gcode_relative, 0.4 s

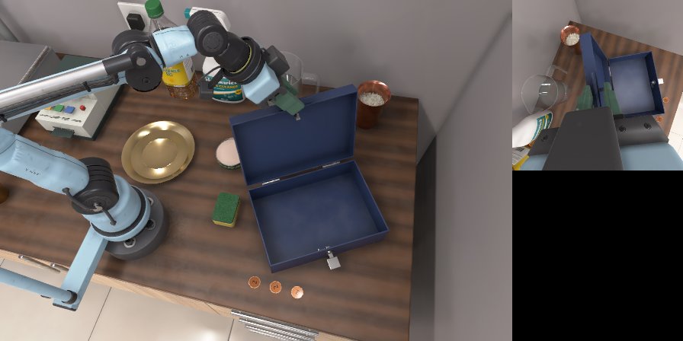R 321 222 254, 50 25 -83, 49 -87 4, 24. Camera 402 -198 755, -19 46 -87, 97 24 -8

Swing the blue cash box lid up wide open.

G91 G1 X-15.0 Y-12.0 Z25.9 A0.6 B0.8 C0.0 S63.6
